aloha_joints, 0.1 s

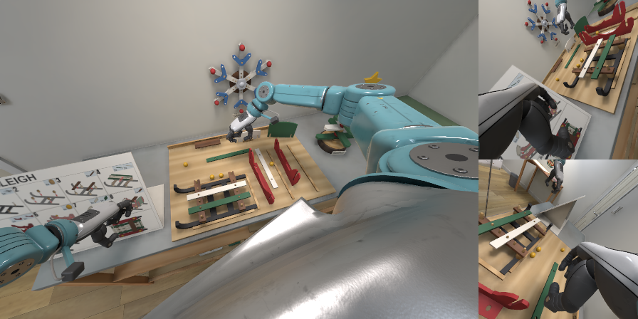R joints 67 59 -79 77 113 -55 -65, 492 -322 159, 0 0 -100, 36 93 0, 16, tips 17 25 106, 17 69 107, 6 43 74. L joints 62 58 -83 123 50 -48 27, 399 157 166, 0 -1 -100, -70 71 0, 27, tips 16 -18 107, 16 -76 108, 6 -43 74. Torso joints 421. Base. Head -35 52. Camera 97 -43 650, 51 -35 -79, -57 -82 0
[1.083, 1.017, -1.451, 2.144, 0.871, -0.836, 0.475, 0.28, 0.016, -0.018, 0.107, 0.016, -0.076, 0.108, 0.006, -0.043, 0.074, 1.170, 1.024, -1.378, 1.349, 1.978, -0.968, -1.126, 0.17, 0.017, 0.025, 0.106, 0.017, 0.069, 0.107, 0.006, 0.043, 0.074, 0.421, 0.000, 0.000, 0.000, -0.607, 0.907]

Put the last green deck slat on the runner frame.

[1.083, 1.016, -1.451, 2.144, 0.871, -0.836, 0.475, 0.28, 0.016, -0.018, 0.107, 0.016, -0.077, 0.108, 0.006, -0.043, 0.074, 1.152, 1.049, -1.395, 1.404, 1.911, -0.836, -0.940, 0.18, 0.017, 0.024, 0.107, 0.017, 0.070, 0.108, 0.006, 0.043, 0.074, 0.421, 0.000, 0.000, 0.000, -0.607, 0.907]
